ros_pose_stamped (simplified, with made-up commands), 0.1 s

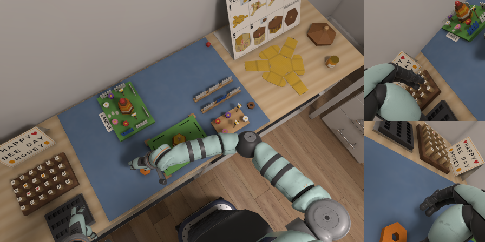R 513 135 86, -1 0 -100, 58 82 -1, 56, tips 13 5 105, 20 74 106, 6 74 105. L 418 353 251, 0 0 -100, -100 0 0, 81, tips 13 10 103, 18 -89 104, 3 -89 105. Base. Camera 304 80 1098, 27 -17 -95, -52 -85 0
right_pose: {position: {x: 0.5127, y: 0.1346, z: 0.0856}, orientation: {x: -0.303, y: -0.953, z: 0.003, w: 0.003}}
right_gripper: {position: 0.0560}
right_thumb: {thumb_x: 0.0131, thumb_y: 0.0052, thumb_z: 0.1048}
right_index: {index_x: 0.0197, index_y: 0.0738, index_z: 0.1055}
right_middle: {middle_x: 0.0059, middle_y: 0.0738, middle_z: 0.1051}
left_pose: {position: {x: 0.4184, y: 0.3535, z: 0.2509}, orientation: {x: 0.708, y: -0.706, z: 0.000, w: 0.001}}
left_gripper: {position: 0.0806}
left_thumb: {thumb_x: 0.0127, thumb_y: 0.0103, thumb_z: 0.1033}
left_index: {index_x: 0.0178, index_y: -0.0890, index_z: 0.1043}
left_middle: {middle_x: 0.0034, middle_y: -0.0895, middle_z: 0.1053}
base: {forward: 0.0000, left: 0.0000, turn_left: 0.000}

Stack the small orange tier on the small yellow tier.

right_pose: {position: {x: 0.5128, y: 0.1338, z: 0.0519}, orientation: {x: -0.303, y: -0.953, z: 0.002, w: 0.002}}
right_gripper: {position: 0.0564}
right_thumb: {thumb_x: 0.0132, thumb_y: 0.0052, thumb_z: 0.1048}
right_index: {index_x: 0.0197, index_y: 0.0740, index_z: 0.1055}
right_middle: {middle_x: 0.0058, middle_y: 0.0740, middle_z: 0.1052}
left_pose: {position: {x: 0.4185, y: 0.3534, z: 0.2508}, orientation: {x: 0.708, y: -0.706, z: 0.000, w: 0.001}}
base: {forward: -0.0001, left: -0.0001, turn_left: 0.000}
